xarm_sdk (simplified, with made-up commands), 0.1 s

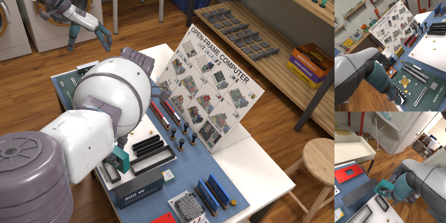R 621 -258 197, 2 0 -100, -87 -49 -1, 19, tips 21 38 153, 29 76 154, 6 77 154. L 680 250 181, 1 0 -100, -95 31 -1, 119, tips 22 14 152, 30 -130 154, 6 -130 154. Camera 501 -738 926, 33 58 -75, 91 -41 8
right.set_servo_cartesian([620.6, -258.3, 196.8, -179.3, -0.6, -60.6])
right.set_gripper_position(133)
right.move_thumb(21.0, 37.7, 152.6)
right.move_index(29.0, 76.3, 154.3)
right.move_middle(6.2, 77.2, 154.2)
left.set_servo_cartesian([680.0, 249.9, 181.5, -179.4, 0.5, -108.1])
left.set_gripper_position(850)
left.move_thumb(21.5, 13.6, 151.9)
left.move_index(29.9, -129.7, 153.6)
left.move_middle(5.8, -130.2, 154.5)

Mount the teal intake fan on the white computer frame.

right.set_servo_cartesian([615.2, -227.3, 191.8, -179.7, 0.3, -76.6])
right.set_gripper_position(29)
right.move_thumb(25.4, 73.6, 138.3)
right.move_index(28.8, 52.5, 145.3)
right.move_middle(6.7, 65.3, 149.4)
left.set_servo_cartesian([678.5, 249.6, 177.9, -179.7, 0.4, -108.1])
